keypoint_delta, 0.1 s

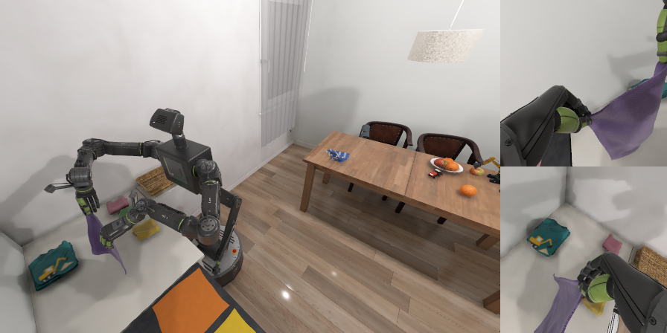R -804 681 607, 14 92 -37, -77 34 54, 0, tips 15 46 121, 22 59 125, 3 57 124, -12 54 122, -28 56 110. L -630 708 473, -47 88 -10, 64 42 65, 0, tips 17 -40 126, 22 -53 126, 3 -47 126, -13 -47 122, -28 -49 109. Base. Camera 1774, -2 58 81, 100 4 0

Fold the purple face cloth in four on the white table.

R499506502502500499504501502t502511496i499490496m500496498r500500500l500500500 L497488499508503491507503492t501474489i498515494m501507496r500500500l500500500 B500500500
